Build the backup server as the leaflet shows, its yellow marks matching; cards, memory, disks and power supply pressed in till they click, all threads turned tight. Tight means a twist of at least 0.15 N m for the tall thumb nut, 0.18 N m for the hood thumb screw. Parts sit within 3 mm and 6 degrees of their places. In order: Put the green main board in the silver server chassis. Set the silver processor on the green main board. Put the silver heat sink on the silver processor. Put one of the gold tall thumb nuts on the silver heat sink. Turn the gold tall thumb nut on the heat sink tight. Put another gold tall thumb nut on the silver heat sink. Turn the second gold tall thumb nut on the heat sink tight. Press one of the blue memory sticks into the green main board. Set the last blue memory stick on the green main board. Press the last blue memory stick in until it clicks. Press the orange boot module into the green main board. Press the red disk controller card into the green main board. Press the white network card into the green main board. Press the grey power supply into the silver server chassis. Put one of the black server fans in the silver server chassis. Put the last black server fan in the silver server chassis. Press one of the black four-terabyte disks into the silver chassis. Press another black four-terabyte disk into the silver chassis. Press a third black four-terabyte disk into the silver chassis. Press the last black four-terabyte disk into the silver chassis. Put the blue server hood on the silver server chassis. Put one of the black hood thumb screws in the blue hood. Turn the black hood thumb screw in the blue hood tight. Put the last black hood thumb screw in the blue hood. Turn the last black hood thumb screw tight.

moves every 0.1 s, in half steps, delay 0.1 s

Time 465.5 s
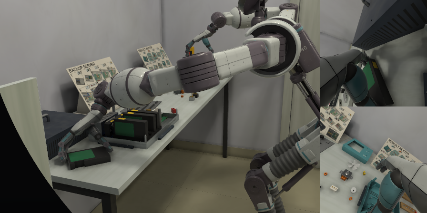C516 R562574793501600500408501539119t521472643i530644645m506645645e701512793 L426629539518588457593499538119t521531643i530356645m506355646e527545504

Lm500505503
Lt501497500i500508503m500500499
Lt500486506i500516506m500505500
Lt500475509i500524508m500510501
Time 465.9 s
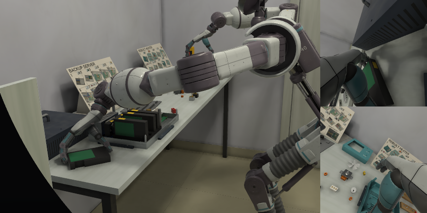C516 R562574793501600500408501539119t521472643i530644645m506645645e701512793 L425629539518588457593500538119t522529642i530357645m506361650e527545504

Lt500472510i500524508m500511502
Lt500470508i500526508m500513503
L503504499498500499500t501470508i500525508
L503504499
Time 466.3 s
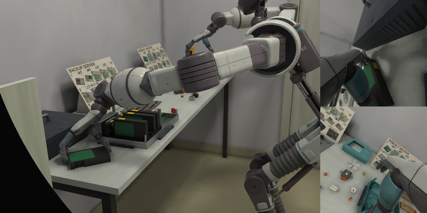C516 R562574793501600500408501539119t521472643i530644645m506645645e701512793 L425629539518588457593500538119t521527644i530361647m506363650e527545503

hold
hold
L503490499511500505500
L503478499524502510500
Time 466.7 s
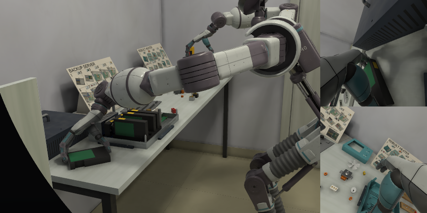C516 R562574793501600500408501539119t521472643i530644645m506645645e701512793 L426628539517589457593500537119t521525645i530360647m506363650e527545503

L504468498532504513500
L505464496532504513500
L505466496532502513500t498472507
L503464495532502513500
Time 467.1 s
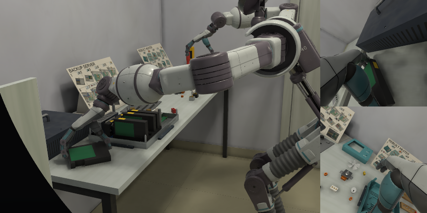C516 R562574793501600500408501539119t521472643i530644645m506645645e701512793 L426624539509597477594500535119t523525645i530360647m506363650e537544495

L504468493532502513500
L506472490532502513500
L507476488532502513500
L507476488532504513500
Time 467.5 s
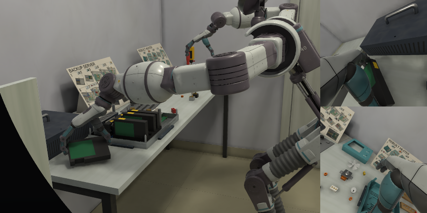C516 R562574793501600499408501539119t521472643i530644645m506645645e701512793 L427619539500600499594500534119t522525645i530360647m506363650e547543488

L505478489532504513500
L506482487533502511500
L506484487533502511500
L507484485533502511500e544504483
